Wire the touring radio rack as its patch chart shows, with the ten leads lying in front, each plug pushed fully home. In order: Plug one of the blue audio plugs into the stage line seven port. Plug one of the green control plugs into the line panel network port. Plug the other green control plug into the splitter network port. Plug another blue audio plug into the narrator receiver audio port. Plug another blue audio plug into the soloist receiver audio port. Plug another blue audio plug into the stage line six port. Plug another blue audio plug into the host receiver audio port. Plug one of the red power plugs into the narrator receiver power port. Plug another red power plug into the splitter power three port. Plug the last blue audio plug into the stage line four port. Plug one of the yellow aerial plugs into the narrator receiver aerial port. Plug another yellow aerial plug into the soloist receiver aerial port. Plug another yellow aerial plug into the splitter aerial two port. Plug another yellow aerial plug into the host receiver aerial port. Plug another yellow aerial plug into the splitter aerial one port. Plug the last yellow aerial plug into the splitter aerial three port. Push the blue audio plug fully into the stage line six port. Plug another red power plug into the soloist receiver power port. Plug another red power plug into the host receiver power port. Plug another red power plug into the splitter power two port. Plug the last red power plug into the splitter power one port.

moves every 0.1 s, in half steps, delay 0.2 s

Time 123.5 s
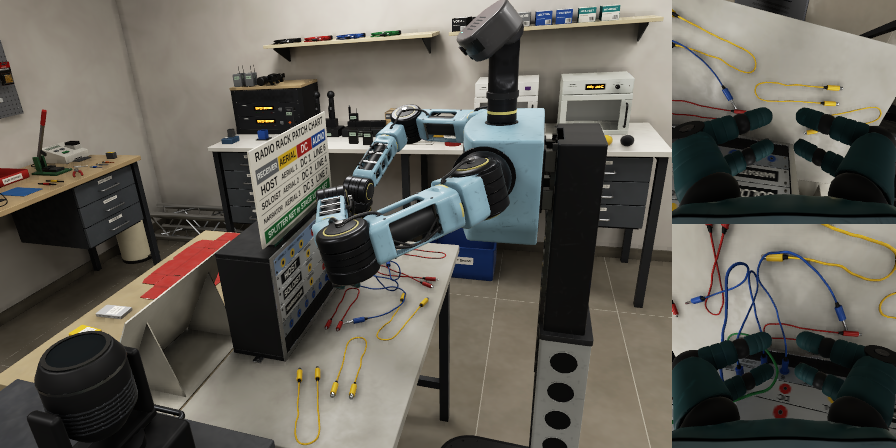C522 R512654574504598518472519406021t519482609i519519609m481518609r481482609e553572621 L500646515511599498484499401020t519518609i519482609m481482609r481518609e500588440

R556434603492480507500 L509590601500468512500e594708620
R563426623488476509500 L515604615500464513500e600662634
R563426632486474508500 L517604619499468515500e591610629
R559428634487474507500 L517594612500474513500e573568617
R554430634488474505500 L512578595500482512500e555536596
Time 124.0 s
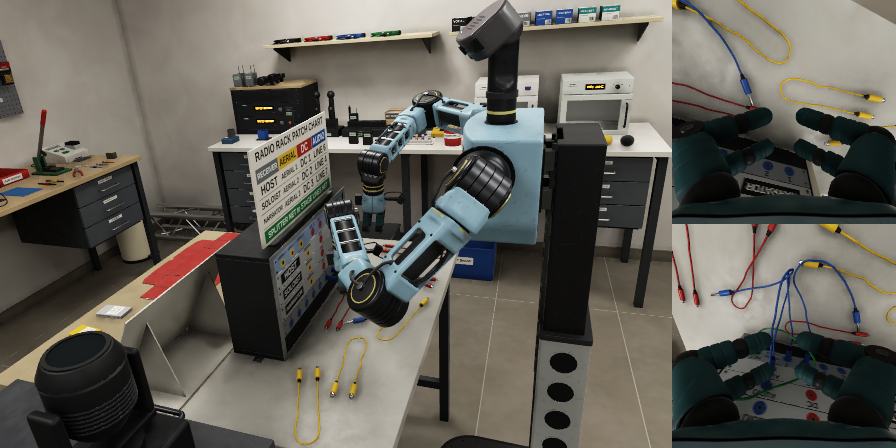C522 R522641595495599512485511402021t519482609i519519609m481518609r481482609e578565639 L501664536505600499503499400020t519518609i519482609m481482609r481518609e517624463

R550432634488476505500 L507560570e532516570
R546436630489478503500 L504540548
R542442619492482502500 L502524526
R537450600495488502500 L501512514
R528460574 L500506504
